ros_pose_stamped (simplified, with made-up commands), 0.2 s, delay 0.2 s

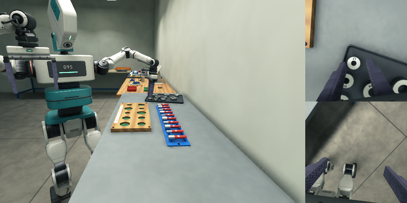R 420 -160 226, 0 0 -100, 0 -100 0, 128. L 192 578 59, -3 -11 -99, -96 28 0, 46. Base. Camera 1215 -134 367, -78 56 -29, 58 81 2
right_pose: {position: {x: 0.4202, y: -0.1598, z: 0.2255}, orientation: {x: 1.000, y: 0.000, z: 0.000, w: 0.000}}
right_gripper: {position: 0.1280}
left_pose: {position: {x: 0.1920, y: 0.5776, z: 0.0588}, orientation: {x: 0.599, y: -0.799, z: 0.034, w: 0.047}}
left_gripper: {position: 0.0458}
base: {forward: 0.0000, left: 0.0000, turn_left: 0.000}

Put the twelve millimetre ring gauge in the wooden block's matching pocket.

right_pose: {position: {x: 0.4203, y: -0.1597, z: 0.2255}, orientation: {x: 1.000, y: 0.000, z: 0.000, w: 0.000}}
left_pose: {position: {x: 0.1979, y: 0.5750, z: 0.0556}, orientation: {x: 0.682, y: -0.727, z: 0.054, w: 0.059}}
